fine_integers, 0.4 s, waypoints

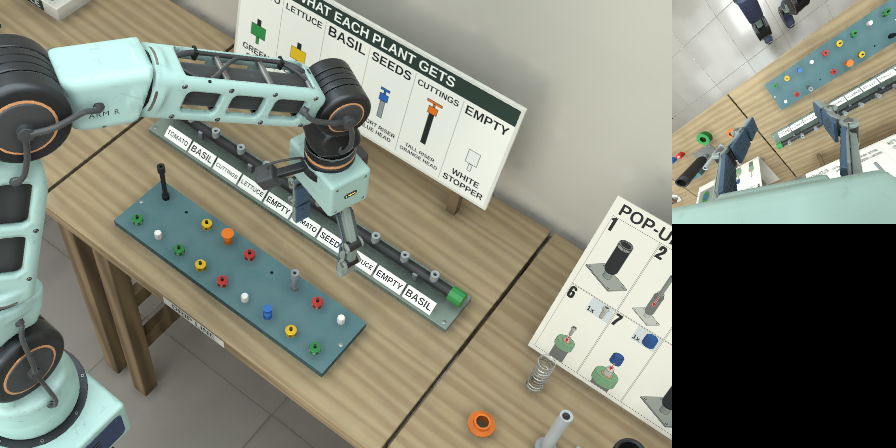R 427 -174 287, 0 0 -100, 29 96 0, 98. Base. Camera -144 -575 1290, 49 33 -81, 62 -78 6
42682,-17409,28658,-4642,-31034,-8,9787,0,0,0

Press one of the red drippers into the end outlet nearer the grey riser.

43788,-16657,23304,-9289,-30034,54,4821,-8,0,0
